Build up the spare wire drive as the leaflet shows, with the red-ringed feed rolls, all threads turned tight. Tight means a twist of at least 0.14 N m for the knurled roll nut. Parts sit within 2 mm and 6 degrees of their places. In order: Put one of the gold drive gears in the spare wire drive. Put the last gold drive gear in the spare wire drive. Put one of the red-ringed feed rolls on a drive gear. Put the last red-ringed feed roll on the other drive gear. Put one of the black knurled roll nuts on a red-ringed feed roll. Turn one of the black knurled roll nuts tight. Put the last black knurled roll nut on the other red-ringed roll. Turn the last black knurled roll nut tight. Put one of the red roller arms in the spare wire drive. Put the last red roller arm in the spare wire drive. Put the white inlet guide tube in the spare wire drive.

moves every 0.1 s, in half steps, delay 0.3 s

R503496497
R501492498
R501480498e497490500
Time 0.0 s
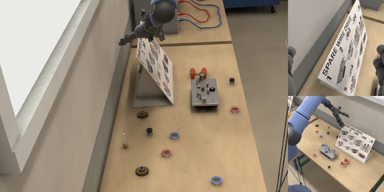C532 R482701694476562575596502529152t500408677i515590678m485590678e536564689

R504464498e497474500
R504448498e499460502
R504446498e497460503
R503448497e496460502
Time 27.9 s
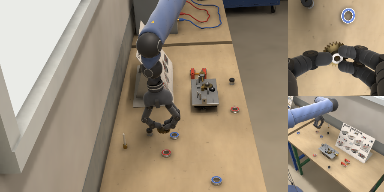C532 R502757610509600499599491494009t500482658i515513660m485515661e541627701

R575492604501502498500
R575494604
R574494603e553490607
R574494603e555486601
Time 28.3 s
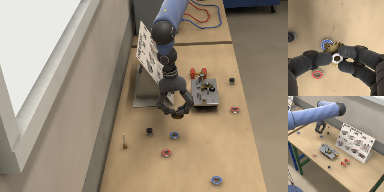C532 R517756631510600499599490494009t500482658i515513660m485515661e549626725

R572492602
R574494600
R572494599
R569496593501502498500
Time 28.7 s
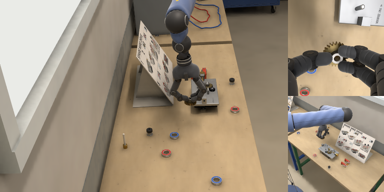C532 R533755653510600499599490493009t500482658i515513660m485515661e561624747

R555500578e562496570
R545504559e548496552
R526506534
R513504516
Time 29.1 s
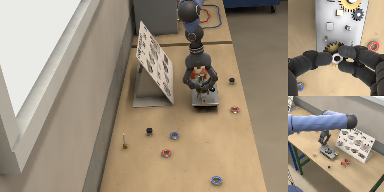C532 R547755674510600499599490492009t500482658i515513660m485515661e576623765

R506500502
hold
hold
R503496500
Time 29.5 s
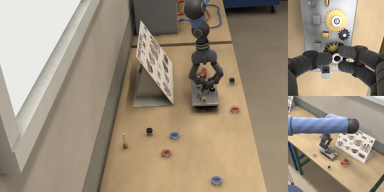C532 R552756681510599499599490492009t500482658i515513660m485515661e579623769

hold
hold
R501496496
hold
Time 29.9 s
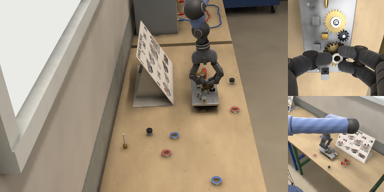C532 R552756681510599499599490492009t500482658i515513660m485515661e580623770

R500498497
hold
hold
Rt500510495m500489493
R503498497500500497500
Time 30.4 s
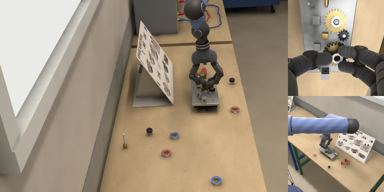C532 R552757681510599499599490492009t500482658i515513660m485515661e579623769

R503502497498500493500
R501506498498500493500
R501510498
R501510498
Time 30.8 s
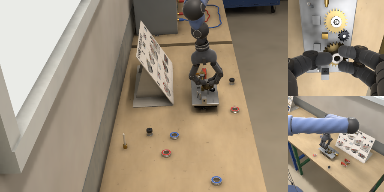C532 R552757681512599499599488492009t500482658i515513660m485515660e579623769

R503508497
hold
hold
R501498498
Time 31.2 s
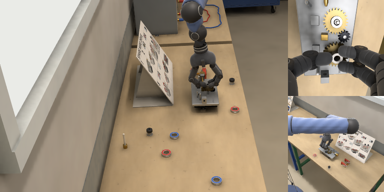C532 R552760681514599498599485492009t500482658i515513660m485515660e579625768

hold
hold
R501500498500498500500
R503502500
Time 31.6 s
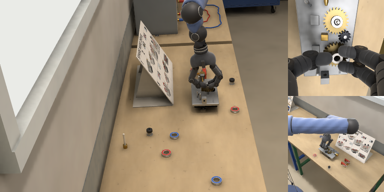C532 R552760681514599498599486492009t500482658i515513660m485515660e579625768

R504504498
R503506497502500501500
R501508498
R501510498
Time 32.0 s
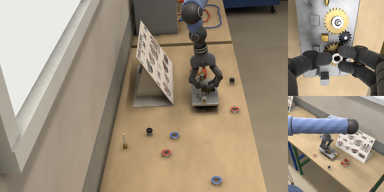C532 R552761681514599498599485493009t500482658i515513660m485515660e578626768

R503514497
R503516497
R501512498
R501506498
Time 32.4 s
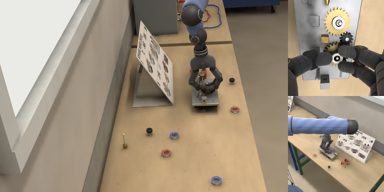C532 R552764681514599499599486493009t500482658i515513660m485515660e578627767

hold
hold
hold
R503498497t500505498i500496498m500494497
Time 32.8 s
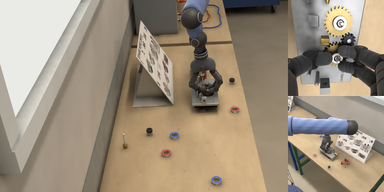C532 R552767681514599499599486493009t500482658i515513660m485515660e578629767

Rt500499500i500499500m500499500
Rt500498500i500502500m500502500
Rt500497500i500503500m500503500
Rt500496500i500504500m500504500
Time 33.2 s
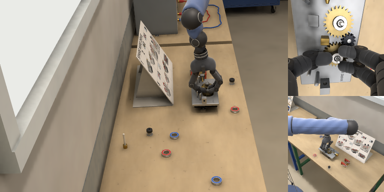C532 R552767681514599499599486493010t500481659i515513661m485515661e578629767

Rt500494500i500508500m500506500
R503498500i500508499
Rt500496500
Rt500497501i500501500
Rm500500499
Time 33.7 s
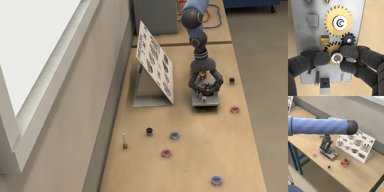C532 R552767681514599499599486493020t500477658i515519660m485520661e578629767

hold
Rt500499501
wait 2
R501494498t500489501i500509500m500509500
R501486498t500486502i500510500m500510500
R503476497t500486502e500484503
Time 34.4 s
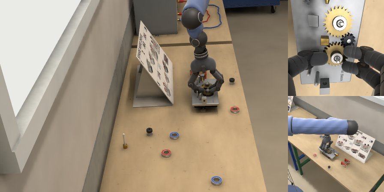C532 R552767681514599499599486493025t500475658i515522660m485522660e578629767

R503466497t500497500
R501456496t500504499
R501452493
R493456479491500508500
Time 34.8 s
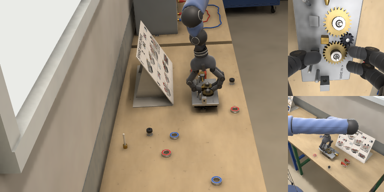C532 R552762681514599499599486493048t500461660i515531660m485531660e578626768

R482464462481502518500t500502500
R469478442470502527500
R459488423465502534500e551526541
R449496407462504538500e548536536
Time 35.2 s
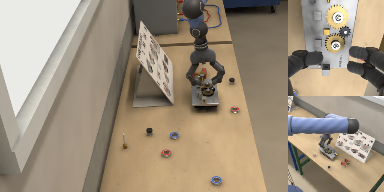C532 R550754677508599492599492493043t500466659i515532660m485532660e582623772

R443502398460504540500e543548529
R441504394462504538500e533558519
R443504395464504535500e520564503
R441506394475504528500e489560478
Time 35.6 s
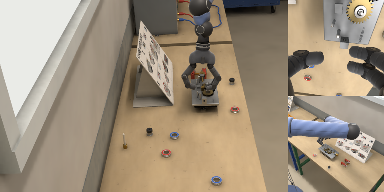C532 R539753658484594469599514491042t500467659i515532660m485532660e589629777

R440504396488504521500e461554453
R445504397502504510500e432544425
R448504402513504500500e410520402
R451504404519502492500
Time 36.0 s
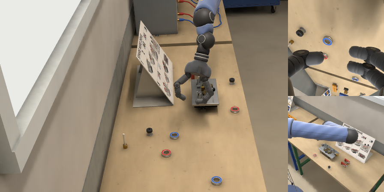C532 R526755636466583455594531486042t500467659i515532660m485532660e585640771

R454502414523502488500
R457504419524502486500
R459512423525502484500
R459522423527502483500e417486341
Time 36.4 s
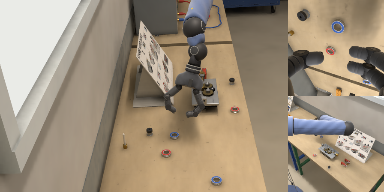C532 R514756618469589465595528487042t500467659i515532660m485532660e564642747

R459532426528502481500
R463540432528500478500
R468544441527500476500
R478536457526500474500
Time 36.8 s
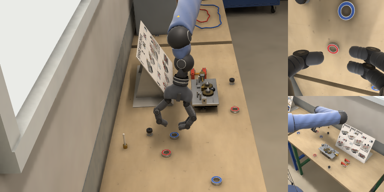C532 R505761603480596481598518491042t500467659i515532660m485532660e548640717

R487520472522502476500
R496508486514502486500
hold
hold
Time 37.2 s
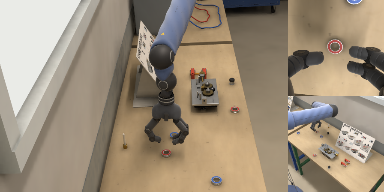C532 R500769594499600498600501492042t500467659i515532660m485532660e541641688

hold
R500508500
R500522500500500503500
R502534501
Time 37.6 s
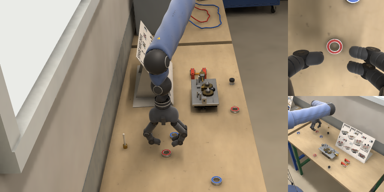C532 R500769594501600500600499492042t500467659i515532660m485532660e540641684

R500538503
R499534502
R501530498
R503520497
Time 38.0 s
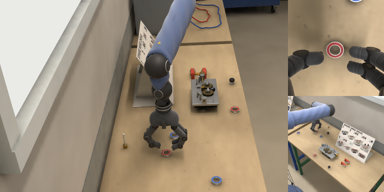C532 R500776595500600500600500492042t500467659i515532660m485532660e541645683

R503512497
hold
hold
hold
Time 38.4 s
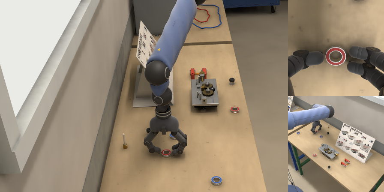C532 R499781595500600500600500492042t500467659i515532660m485532660e542648682

Rt500505500i500495500m500495500
hold
Rt500505500i500495500m500495500
Rt500503500i500495500m500495500
Rt500497500i500495500m500495500
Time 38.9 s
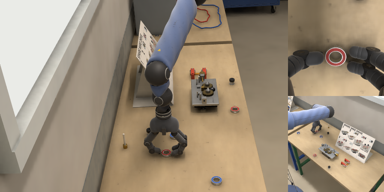C532 R499782595500600500600500492038t500469659i515530660m485530660e542649682

Rt500497500i500495500m500495500
Ri500495500m500501500
Ri500495500
Rt500502500i500499500m500499500
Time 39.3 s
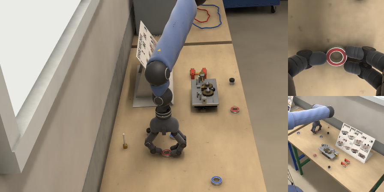C532 R499782595500600500600500492031t500471659i515524660m485524660e542649682

Rt500506499i500498499m500495499
Rt500509497i500496497m500493498
Ri500495497
R504496498t500509496i500493496m500493497
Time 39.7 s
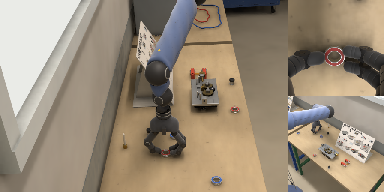C532 R499781595500600500600500492031t500470659i515521661m485524660e542649682

R504494498t500508497i500493497m500493498
R501494498
R501492498
R501488498
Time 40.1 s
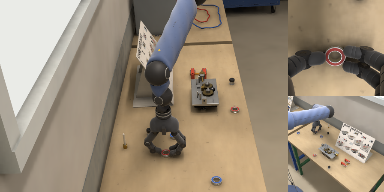C532 R500781595500600500600500492029t500471659i515522661m485523660e542648682

R503482500
R507468508
R515452520
R526436538t500509496m500493497e499462556
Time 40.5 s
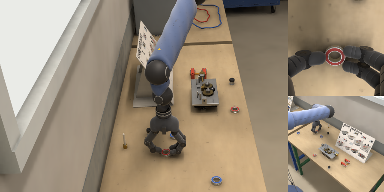C532 R500780595500600500600500492029t500471659i515521661m485523661e542647683

R536428554t500510495i500492496m500492496e502454574
R545430572t500511495i500491496m500491496e508454589
R555440585
R559458596
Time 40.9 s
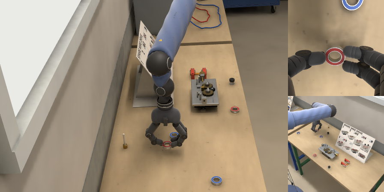C532 R503770601499600500600501492029t500471659i515521661m485523661e541640694

R564474603
R567484605
R567488608e545486610
R569492606
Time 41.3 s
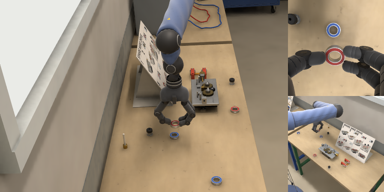C532 R514759619499600500600501492029t500471660i515521661m485523661e547633717

R569492606
R569492606
R567492608e569486606
R567492608
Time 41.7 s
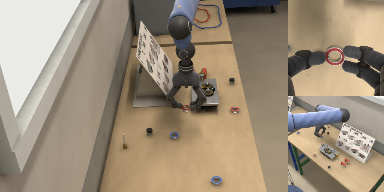C532 R528757641499600500600501492029t500471660i515521661m485523661e557631740

R565494604
R560500594501498498500
R551506580
R537514556
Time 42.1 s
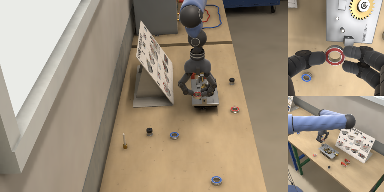C532 R542756664499600500600501492029t500471660i515521661m485523661e573628761

R524518534
R510514513e514502514
R503510503
hold
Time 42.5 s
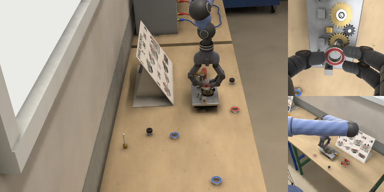C532 R551757679499600500600501493029t500471660i515521661m485523661e582629771

R504500498
hold
hold
R503500500497500503500
